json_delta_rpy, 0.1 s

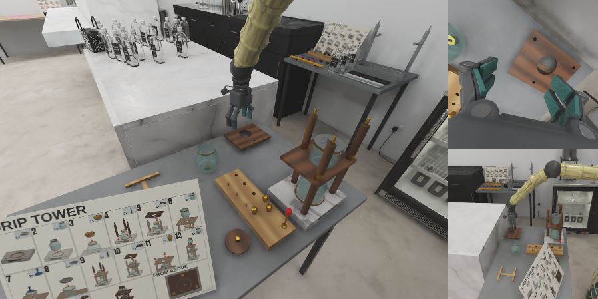R 812 -632 900, 0 -1 -100, -19 -98 1, 96. Camera 480 78 1382, 39 -67 -64, -87 -50 0

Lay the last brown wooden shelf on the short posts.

{"arm": {"position": {"x": 5.8, "y": -2.3, "z": -10.7}, "rotation": {"roll": 0.3, "pitch": -0.2, "yaw": -4.0}}}
